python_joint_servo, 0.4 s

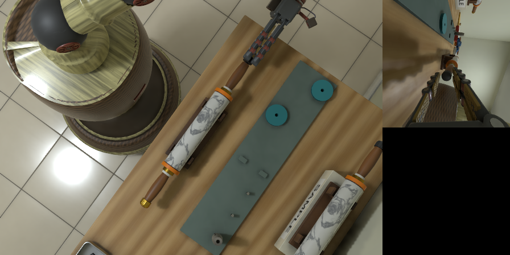R joints -53 60 13 78 -35 102 -117, 423 259 64, -4 -98 -21, 18 -21 96, 36. Torso joints 245. Base. Camera 467 -99 1352, -6 7 -100, 83 56 -1
arm.servo_j([-0.921, 1.039, 0.231, 1.356, -0.613, 1.779, -2.046])
arm.gripper.move(0.036)
torso.move(0.245)
base.move(0.000, 0.000, 0.000)

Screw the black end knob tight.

arm.servo_j([-0.923, 1.037, 0.232, 1.357, -0.615, 1.777, -2.141])
arm.gripper.move(0.023)
